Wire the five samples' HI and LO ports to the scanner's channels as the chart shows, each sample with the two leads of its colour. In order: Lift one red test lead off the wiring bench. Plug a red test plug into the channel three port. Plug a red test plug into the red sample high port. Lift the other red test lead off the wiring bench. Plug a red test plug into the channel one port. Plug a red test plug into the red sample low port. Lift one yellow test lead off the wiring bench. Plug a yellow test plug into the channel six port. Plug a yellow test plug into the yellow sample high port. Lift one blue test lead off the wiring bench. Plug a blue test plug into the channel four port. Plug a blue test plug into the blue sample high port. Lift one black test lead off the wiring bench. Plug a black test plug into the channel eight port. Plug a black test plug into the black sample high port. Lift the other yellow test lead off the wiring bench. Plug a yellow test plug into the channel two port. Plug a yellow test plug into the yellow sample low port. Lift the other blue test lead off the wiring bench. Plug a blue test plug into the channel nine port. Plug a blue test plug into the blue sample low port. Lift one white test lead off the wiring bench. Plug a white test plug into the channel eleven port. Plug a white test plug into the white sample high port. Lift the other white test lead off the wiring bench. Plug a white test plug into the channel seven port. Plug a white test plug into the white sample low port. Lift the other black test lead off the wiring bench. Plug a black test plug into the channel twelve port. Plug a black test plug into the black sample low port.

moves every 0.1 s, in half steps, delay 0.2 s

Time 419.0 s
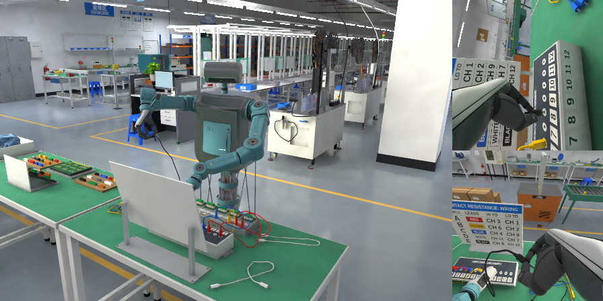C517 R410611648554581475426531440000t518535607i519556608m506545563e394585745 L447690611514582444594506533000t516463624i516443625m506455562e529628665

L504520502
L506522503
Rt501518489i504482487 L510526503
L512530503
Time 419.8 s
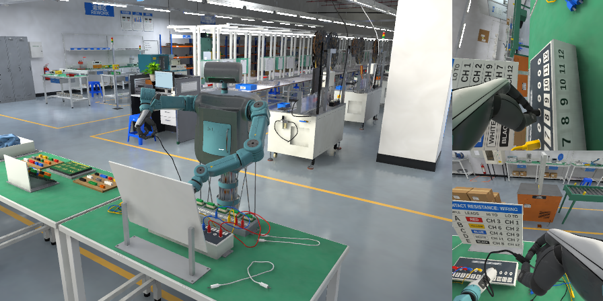C517 R410611648553581475426531440000t517535607i519556608m506545563e394585745 L447693611513581443594508532000t514462623i516442625m506455562e529630666

L506516501
L502504496
L502502496
L502504498502500498500
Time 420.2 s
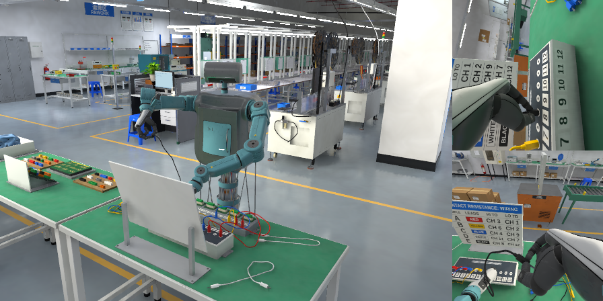C517 R410611648554581475426531440000t517535607i519556608m506545563e394585745 L448693612513581443594508532000t512460623i516441625m506455562e530630666

R500500500
hold
hold
L500500500500500500500
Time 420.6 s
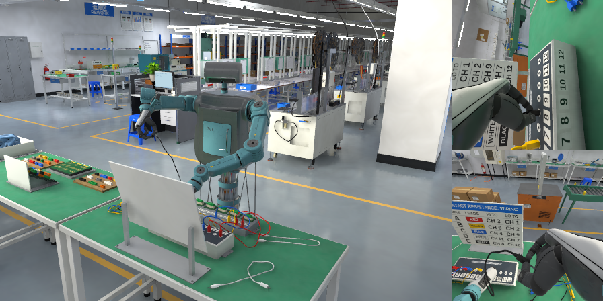C517 R410611648553581475426531440000t517535607i519556608m506545563e394585745 L447693611513582444594507532000t513461623i516441625m506455562e529630666

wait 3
Lt503481492i504521491
Lt500497499i500504499
Lt500501500i498499500
Lt499502500i494498500
Lt501501500i498498500
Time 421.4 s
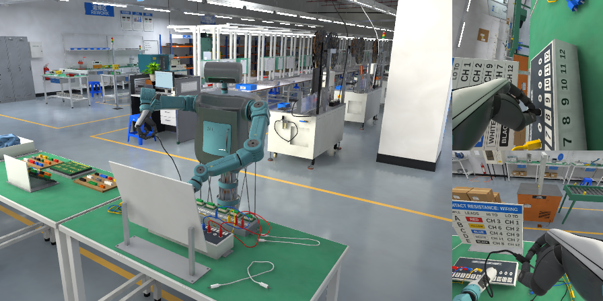C517 R410611648553581475426531440000t517535607i519556608m506545563e394585745 L447692611513582444594507533000t514461623i522441626m506455562e529629666

Lt501502500i499498500
Lt502509500i499493499m500501503
Lt502510500i499492499m500501504
Lt501508501i499495500m500501508
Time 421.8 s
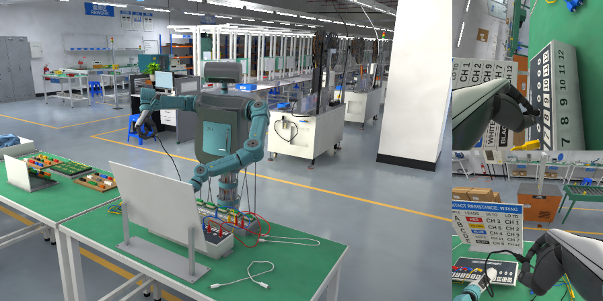C517 R410611648554581475426531440000t517535607i519556608m506545563e394585745 L448693612513582444594507532003t513464624i516438626m506455562e529630666

Lt501504501i500499500
L500498502i500501500m500499504
L499490506m500499503
L501478510500500498500m500501503
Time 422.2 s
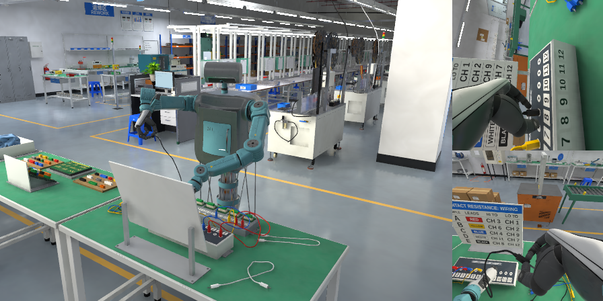C517 R410611648554581475426531440000t517535607i519556608m506545563e394585745 L448693611513582444594507532015t514474624i515431626m506457569e529630666

L498464516m500501503
L495454522m500500502
L493448525
L500448532
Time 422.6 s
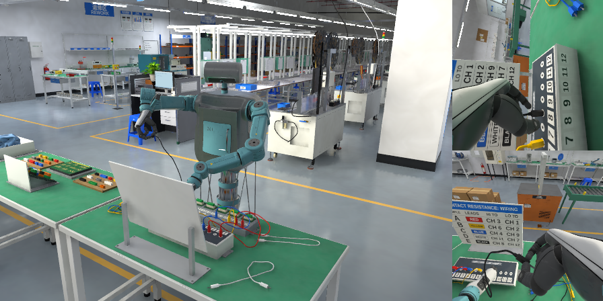C517 R410611648554581475426531440000t517535607i519556608m506545563e394585745 L447688614514582444594506532015t515474625i516432625m506457573e531628664

L519460547
L537470561
L549470577e555490493
L550458583504500502500
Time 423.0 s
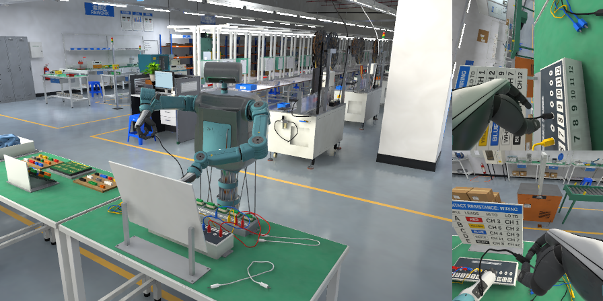C517 R410611648554581475426531440000t517535607i519556608m506545563e394585745 L448678621514582444594506532015t515474625i516432625m506457574e535625662

L544446584511500505500
L533432577519502510500
L517416562527504513500
L498404546530504516500
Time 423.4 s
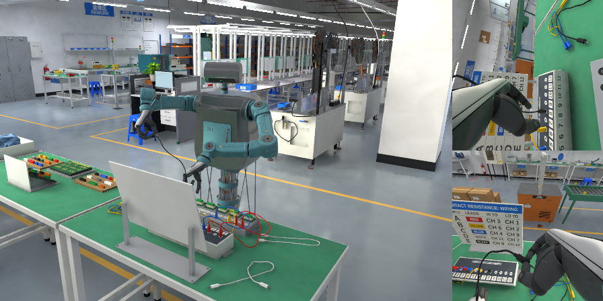C517 R410611648554581475426531440000t517535607i519556608m506545563e394585745 L457671635512583445594507532015t515474625i516432625m506457574e547623661

L480400530532504518500e502454486
L466398516532504518500
L455396505530504518500
L450398498530504518500
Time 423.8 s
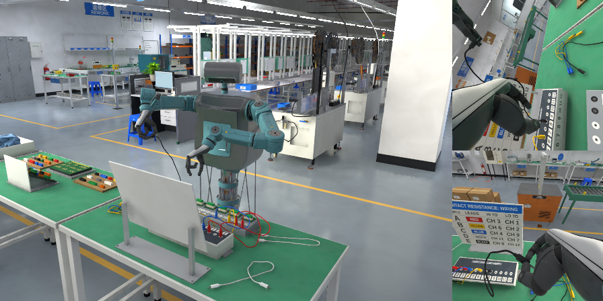C517 R410611648554581475426531440000t517535607i519556608m506545563e394585745 L458651649500593464594512531015t515474625i516432625m506457574e552615659

L448400494528504518500
Ri504482485 L447402489528504518500
L447402489528504518500
L447404489530504518500
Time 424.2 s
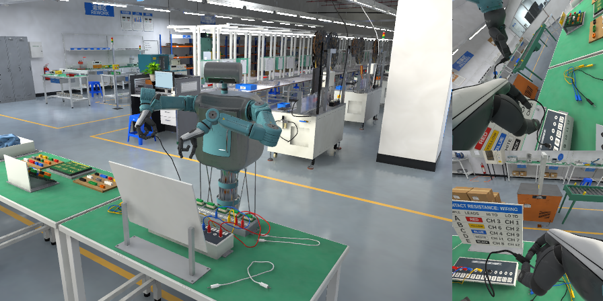C517 R410611648553581475426531440000t517535607i519556608m506545563e394585745 L448630650487598485593517532015t515474625i516432625m506457574e546607657

L447408488530506518500
L447416486532506520500e447472504
L447426486532504520500e453474506
L450442482532504520500
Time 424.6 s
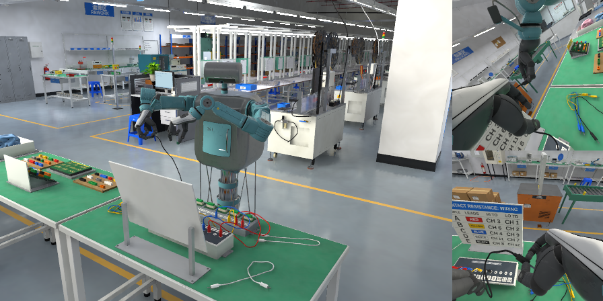C517 R410611648553581475426531440000t517535607i519556608m506545563e394585745 L436609648475597507592522533015t515474625i516432625m506457574e535601656

L449462476532504520500
L447482469526502517500
L450500466513500510500
L461508473503500504500
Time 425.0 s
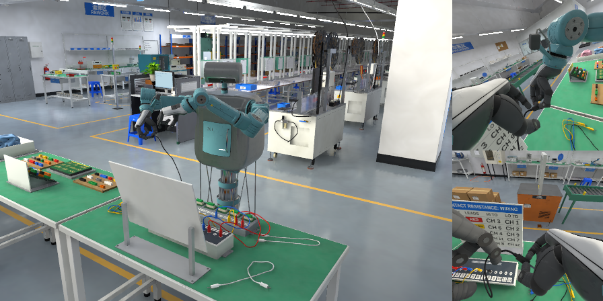C517 R410611648553581475426531440000t517535607i519556608m506545563e394585745 L424596645462588530590527535015t515474625i516432625m506457574e524597658

L480506485
L495502495
hold
hold
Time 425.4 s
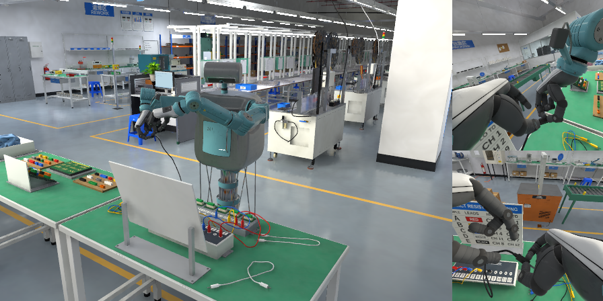C517 R410611648553581475426531440000t517535607i519556608m506545563e394585745 L416597640459584536589528536015t515474625i516432625m506457574e514596661

hold
hold
hold
L496514502508496497500
L491526505519492494500
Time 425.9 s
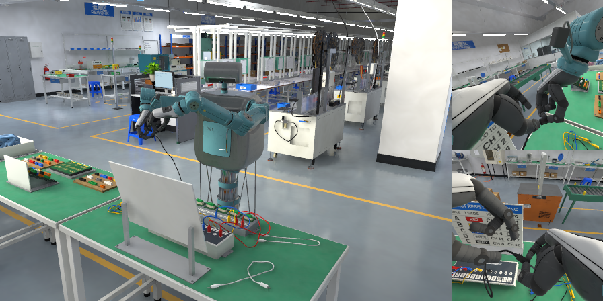C517 R410611648554581475426531440000t517535607i519556608m506545563e394585745 L416597640458584536589529536015t515474625i516432625m506457574e515596661

L489532507523490493500
L489532507521492492500
L489530509513496495500
L488526513504498498500
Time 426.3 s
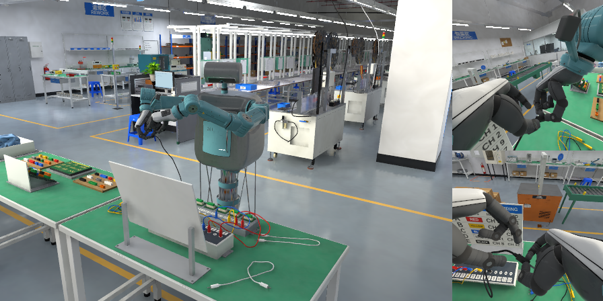C517 R410611648554581475426531440000t517535607i519556608m506545563e394585745 L415601641459581543588522543015t515474625i516432625m506457574e513597662

L491520511
L495514507
L498506504
hold
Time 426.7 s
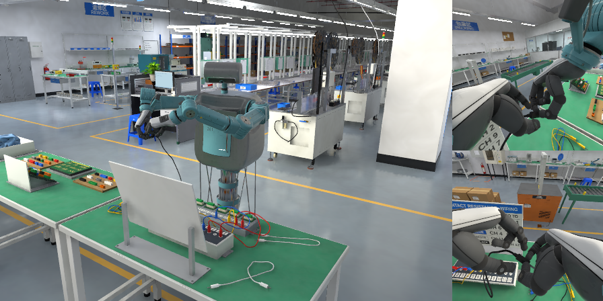C517 R410611648553581475426531440000t517535607i519556608m506545563e394585745 L413606643460579546587517546015t515474625i516432625m506457574e512600662

hold
Lt500494500i500504500
L500500500
Rt502518490 Li500504500
Lt500495500i500505500
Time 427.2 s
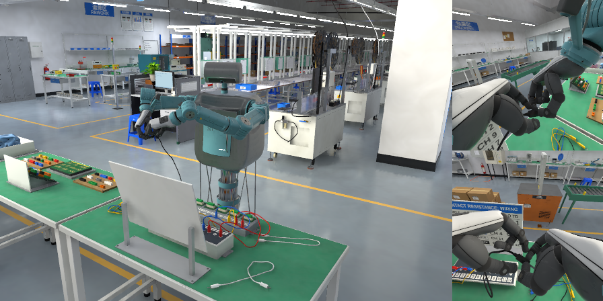C517 R410611648554581475426531440000t517535607i519556608m506545563e394585745 L412607644460579546587517546012t515471625i516433625m506457574e512601662

Lt500495500i500505500
Lt500495500i500505500
Lt500495500i501506500
Lt500500499i501506500
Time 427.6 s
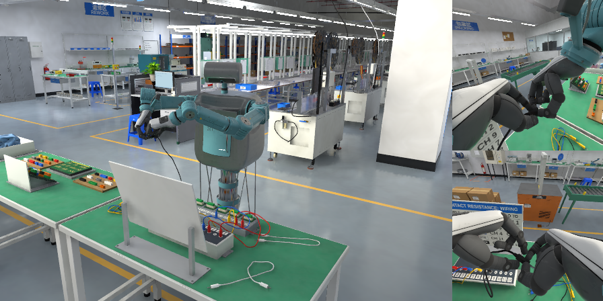C517 R410611648554581475426531440000t517535607i519556608m506545563e394585745 L412607644460579546587517546005t515466625i515437626m506457574e512601662

Lt500501499i501507499
Lt500493498i501507498
Lt501482495i502515494m500500498
Lt503473490i504523490m500500497
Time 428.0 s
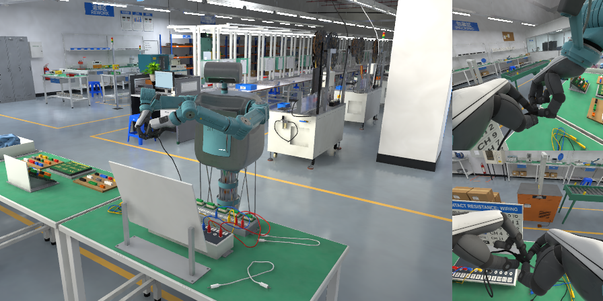C517 R410611648554581475426531440000t517535607i519556608m506545563e394585745 L412607644460579546587517546002t515466625i516441626m506456574e512601662

Lt503472488i505525488m500500497
Lt502480492i503519492m500500497
Lt501487496i502512496m500500497
Lm500500497
Lm500500497
Rt502514493i503486490 Lm500500497
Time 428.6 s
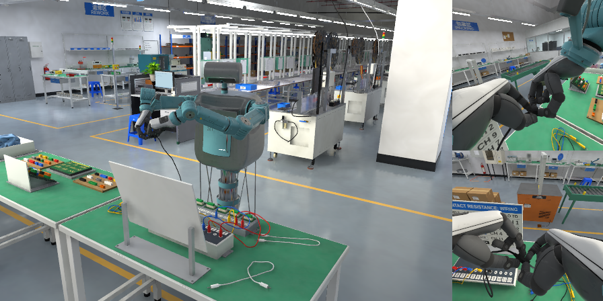C517 R410611648554581475426531441000t517535607i519556608m506545563e394585745 L412607644460579546587517546000t515463624i516442626m506456569e512601662

Rt501505498i501495497
Rt500499500i500501500 Lm500500497
Rt500498500
Rt500497500i500502500
Rt500497500i500503500 Lt502487496i502513495m500499498
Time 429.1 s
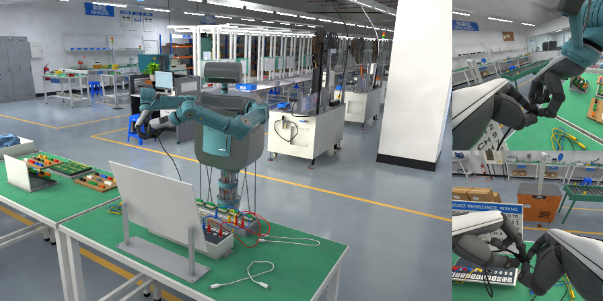C517 R410611648554581475426531440001t517535607i519557608m506545563e394585745 L412607644460579546587517546000t515463625i516442626m506456565e512601662

Rt500495500i499507500m500499502
Ri499509500m500499505
Ri498509499m500500506
Ri499504499m500500506
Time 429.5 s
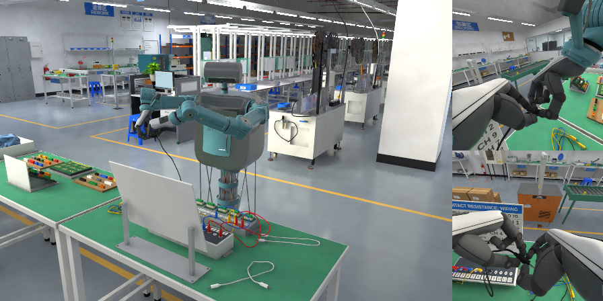C517 R410611648554581475426531440008t517530607i518562608m506545564e394585745 L412607644460579546587517546000t515463625i516442626m506455563e512601662

Ri500499500m500500506 L500500500
R494492501m500499505
R487484505
R481472510
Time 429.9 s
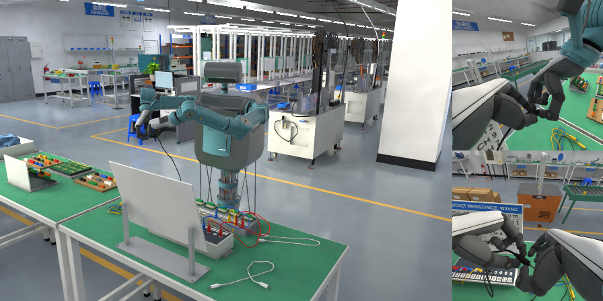C517 R410611648554581475426531440012t517529607i517567608m506544572e394585745 L412607644460579546587517546000t515463625i516442626m506455563e512601662

R476464513 L502504500498500498500
R478468517500498500500 L508528503491502495500
R481480524500496502500 L515556508483504492500
R487496537499492506500 L526580515475504489500
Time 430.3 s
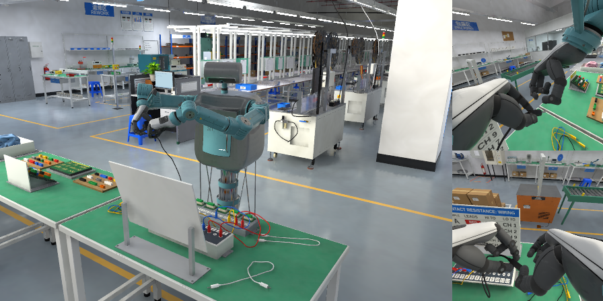C517 R407606649554581475426531440011t517528607i518566608m506543574e393583746 L412607644460580546587517546000t515463625i516442626m506455563e512601662

R494508546499488508500 L538592523471504486500e556540487
R498518550499488508500 L547596528471506486500t502486495i502514495e564542490
R502522551497490506500 L550594532471506486500t503483494i503517494e563538494
R502526551497490506500 L554592535471506486500t503481493i504519493e561538497
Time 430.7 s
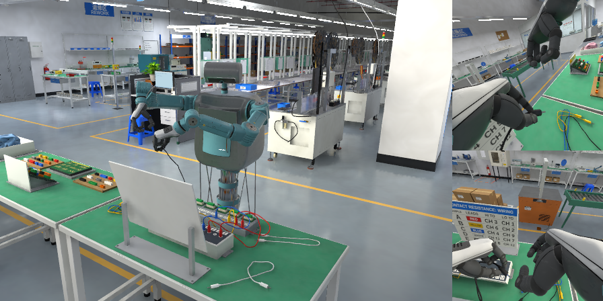C517 R404605658551583477428527436011t517528607i518566608m506543574e387583752 L419625647469590530590517540000t515463625i516442626m506455563e520608660

R502526551500490504500 L556590537471506486500t503478491i504522491e559532499
R504526549500490504500 L558588537471506486500t503476490i503524489
R504526547499490506500 L560586538469506486500t504474488i502526487
R504526547499490506500 L560588540470506484500t505474489
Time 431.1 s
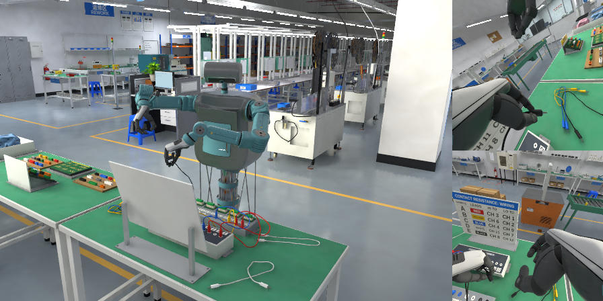C517 R404610669549584479432523430011t517528607i518566608m506543574e379587762 L431645654479597511593517532000t515462624i519442626m506455563e534616659

R504526547499490506500 L560586540468506484500
R505526545497488506500 L556582535466506484500
R503524541497486508500e485506538 L552578533466506484500
R503516527499486508500 L547572526466506484500
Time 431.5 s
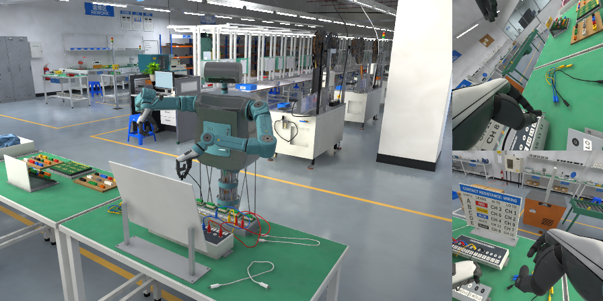C517 R405615677547586481435519426011t517528607i518566608m506543574e374591771 L442661660488599492596514526000t514463624i516442626m506455563e544623661

R501506512499490506500 L540568521464508483500
R502504504 L531562514464508483500
L521556507466506484500t505477490i504522490e488524513
L511554495468506484500t505479492i504520492e481520510
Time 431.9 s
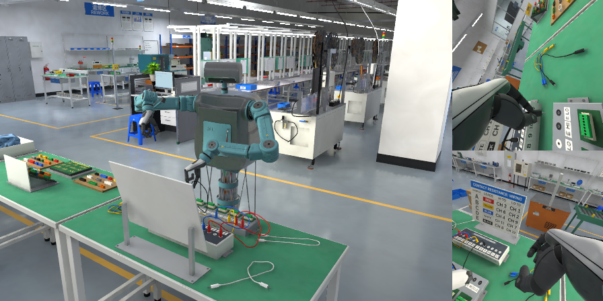C517 R405619683544588484442514420011t517528607i518566608m506543574e372592777 L454678665499593464598508517000t515463624i516442626m506455563e548630665

L502552482471504486500t504487496i502513496m500500499e478520511
L491546471481502492500t503488496e479516509
L484536466t504488496i495514494
L487518476i499514495
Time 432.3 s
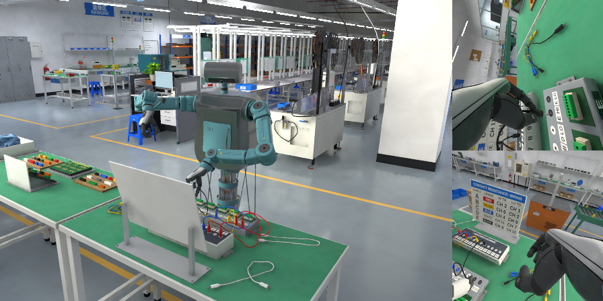C517 R405619684544588484442514420011t517528607i518566608m506543574e372592778 L456689663507583444599501513000t515462624i521442626m506455562e545635667

hold
L498500500
hold
L500500500
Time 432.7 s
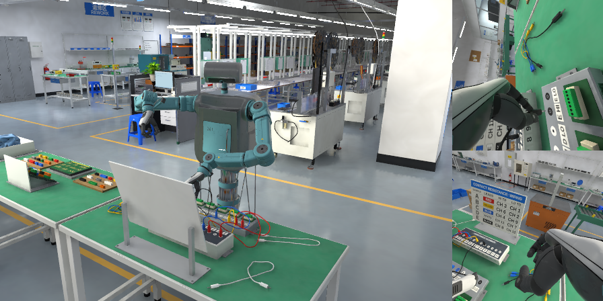C517 R405619684544588484442514420011t517528607i518566608m506543574e372592777 L454692659507582443599500513000t517463625i516442626m507455562e543636668

hold
hold
L500506498503500494500t500488496i502513495m500500501
L500514496505502491500
L500514498
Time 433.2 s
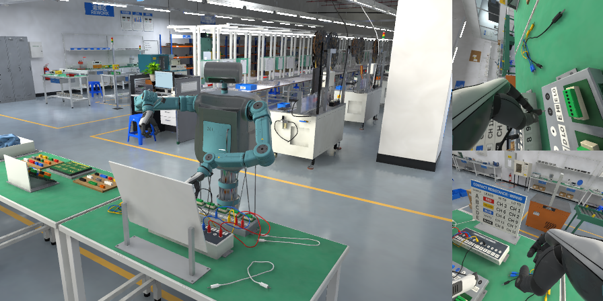C517 R405619684544588484442514420011t517528607i518566608m506543574e372592777 L454693659507582443599500513000t518463625i516442626m507455562e543636668

L500510500
L500508500500500498500
L500508500
L500510500
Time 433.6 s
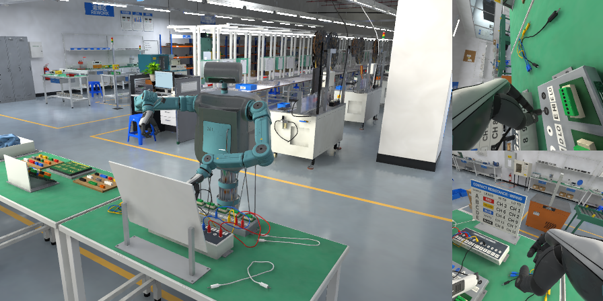C517 R405619684544588484442514420011t517528607i518566608m506543574e372592777 L454695658510583445599496512000t517463625i516441626m507455563e541636668

L500510500
hold
L502504500t501487496i503515495
Lt501484494i503517493
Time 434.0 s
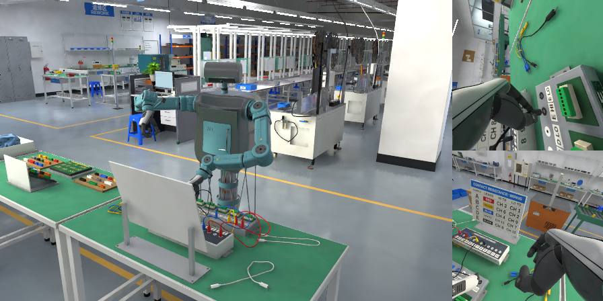C517 R405619684544588484442514420011t517528607i518566608m506543574e372592777 L454697658511583445599495512000t516463625i516441626m507455563e541636668

Lt501481493i503520492
Lt502479492i504522491
L500506500t504469486i506530485
L500510500t504467483i507533482
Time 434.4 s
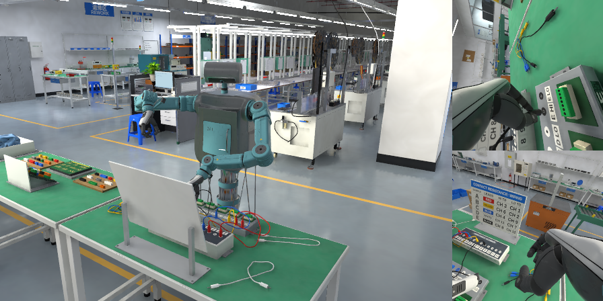C517 R405619684544588484442514420011t517528607i518566608m506543574e372592777 L454697658510583445599495512000t516463625i516442626m507455563e541637668

L504516500t504467483
L506520501t505467483
L508522501i507534482
L512526503
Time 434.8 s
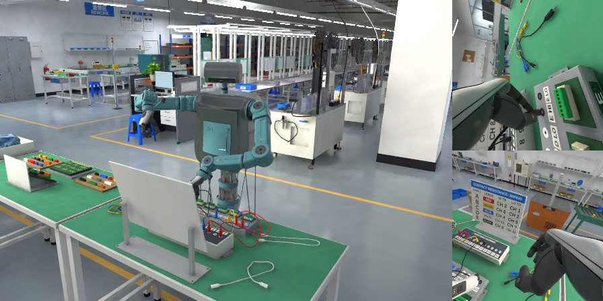C517 R405619684544588484442514420011t517528607i518566608m506543574e372592778 L454698658510582444599496512000t515461624i516442626m507455563e541637669

L514532504
L514536504
L514530504
hold
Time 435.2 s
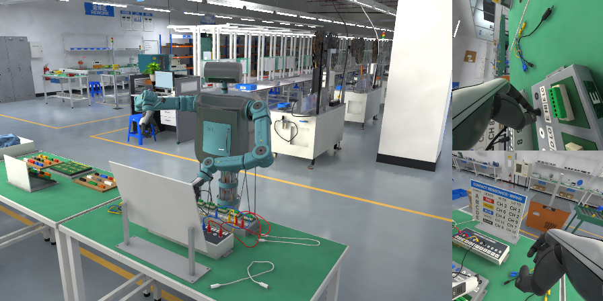C517 R405619684544588484442514420011t517528607i518566608m506543574e372592778 L454700659509582444599497512000t514461624i516441626m507455563e541638670

L510520501
L504506498
L502500496
L502502498
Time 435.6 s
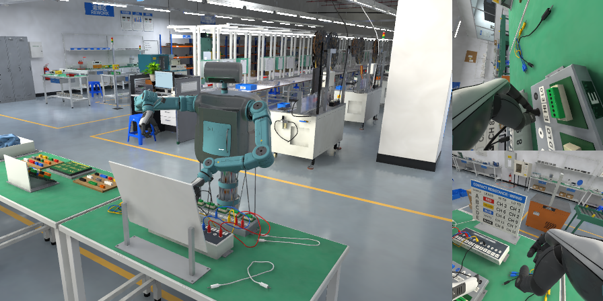C517 R405619684544588484442514420011t517528607i518566608m506543574e372593777 L454700659509582444599497512000t513460623i516440626m507455563e542639670

hold
Lt505468483
hold
L500500500500500500500
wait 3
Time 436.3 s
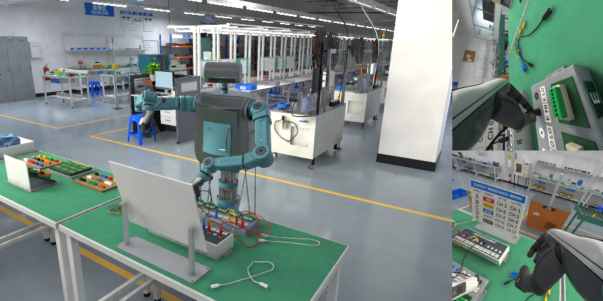C517 R405619684544588484442514420011t517528607i518566608m506543574e372592777 L454700659510583445599496512000t514461624i516441626m507455563e541638670

Lt504472487i506530485
Lt501488496i502514496
Lt500501500i500499500
Lt500501500i500499500
Lt500501500i500499500
Lt501502500i500499500
Lt501505499i500496499
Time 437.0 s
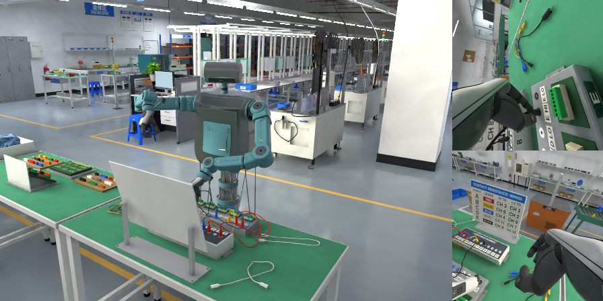C517 R405619684544588484442514420011t517528607i518566608m506543574e372592777 L454700659510583445599496512002t513463624i515438627m507455563e541638670

Lt501511500i499491499m500499503
Li500493499m500501507
Lt501506501i500497500m500503506
Li500501500m500501506
R502500500502504502500 L500492502m500499503
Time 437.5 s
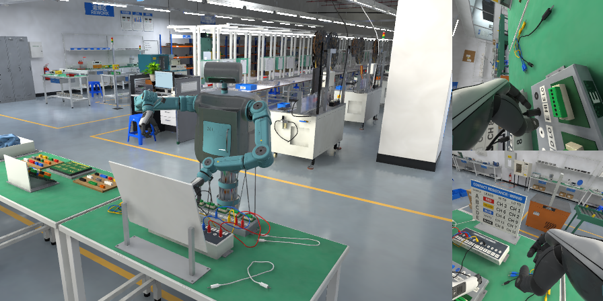C517 R405619684544588484442514420011t517528607i518566608m506543574e372592777 L454700659510583445599496512014t514472624i515431626m507455566e541638670

R504500498504510502500 L501482506m500499503
R510498499505516505500 L501470512
R514500500507518507500 L500460516500498498500m500500502
R518500498507520507500 L507452527502498500500
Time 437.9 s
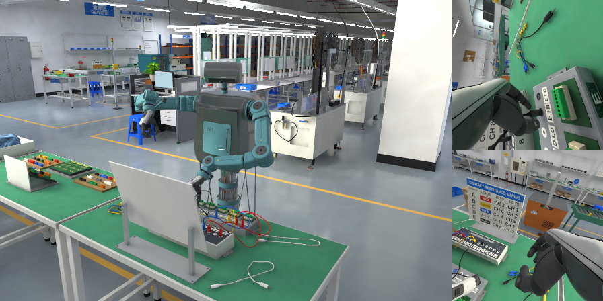C517 R405619683542589483438515423011t517528607i518566608m506543574e372592777 L454697660510583445599496512015t515474625i515432626m507456572e542638669

R522502499509520507500 L515452538502496502500m500500502
R524502501509520507500 L523456539507488507500
R524504503509520507500 L524458535512478516500
R522508505507520507500 L523462527516472518500
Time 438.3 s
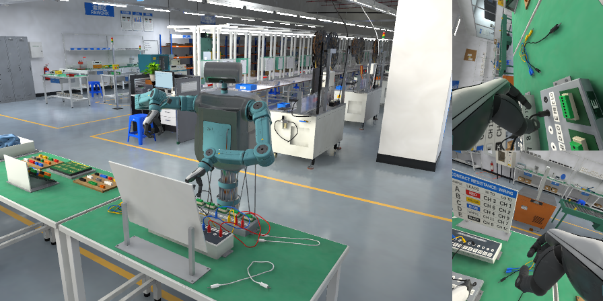C517 R409619683536592483428516432011t517528607i518566608m506543574e375589771 L456689665510583445599496513015t515474625i515432626m507456574e542636668

R519510506507520507500 L520464521518472520500e518502502
R515514510509520507500 L518466518518472520500
R513518512509520507500 L516466514516472518500
R508522513509520507500 L513466508516472518500
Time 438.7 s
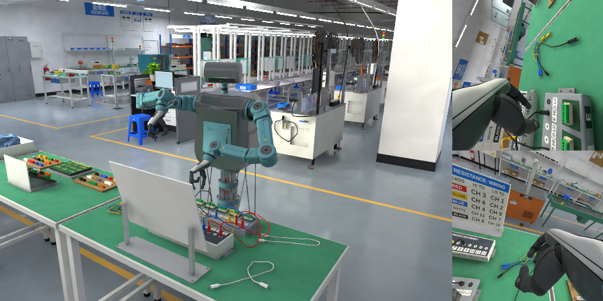C517 R413621685528595483417515446011t517528607i518566608m506543574e378586765 L461680672507591458594508533015t515474625i515432626m507456574e547637669

R504526517509520507500 L509466505518472520500
R500532518509518507500 L506468501518472520500
R494536519507520507500 L504468498516472520500
R487540521507520507500e503508494 L501466494516472520500
